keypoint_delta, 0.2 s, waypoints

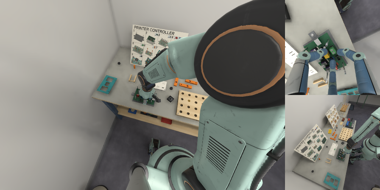R 29 603 277, 2 100 1, -97 2 -25, 30, tips 0 -24 146, 19 11 146, -20 13 146. Base. Camera 669, 0 89 45, 100 0 0

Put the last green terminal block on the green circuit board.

R510470531504500499496500497t500499501i502500501m500500500 B500500500
